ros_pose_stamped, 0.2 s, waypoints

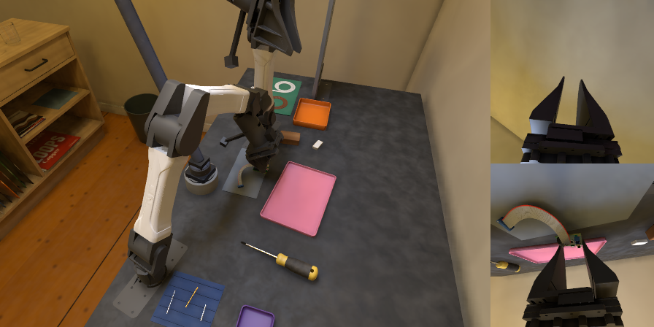R 151 120 40, 55 10 -83, -18 98 0, 34. L 226 41 458, 95 -23 -20, 20 97 -16, 27. Camera 411 -483 705, -34 62 -71, 88 48 0
right_pose: {position: {x: 0.1505, y: 0.1198, z: 0.0396}, orientation: {x: -0.086, y: 0.953, z: 0.027, w: 0.289}}
right_gripper: {position: 0.0336}
left_pose: {position: {x: 0.2257, y: 0.0408, z: 0.4584}, orientation: {x: 0.026, y: 0.775, z: -0.127, w: 0.619}}
left_gripper: {position: 0.0273}

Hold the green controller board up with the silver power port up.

right_pose: {position: {x: 0.1405, y: 0.1061, z: 0.0315}, orientation: {x: -0.017, y: 0.958, z: 0.003, w: 0.287}}
right_gripper: {position: 0.0236}
left_pose: {position: {x: 0.2259, y: 0.0409, z: 0.4586}, orientation: {x: 0.026, y: 0.775, z: -0.127, w: 0.619}}
